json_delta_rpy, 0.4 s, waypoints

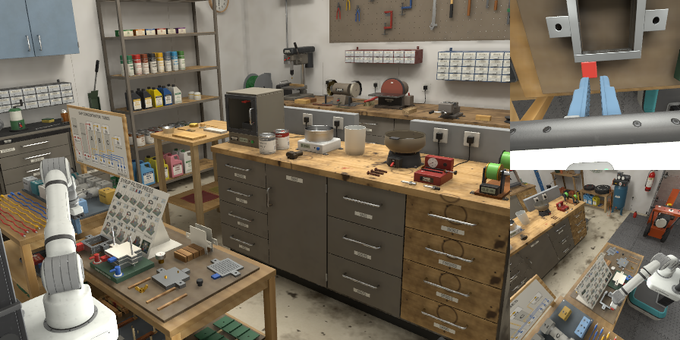R 367 585 121, 5 -3 -100, 3 -100 3, 13. Base. Camera -426 -1359 954, 68 68 -29, 70 -72 -5

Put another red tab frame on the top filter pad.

{"arm": {"position": {"x": -0.1, "y": 8.0, "z": -16.1}, "rotation": {"roll": 1.4, "pitch": 2.8, "yaw": -1.5}}, "base": {"forward": 0.1, "left": 0.0, "turn_left": 0.0}}
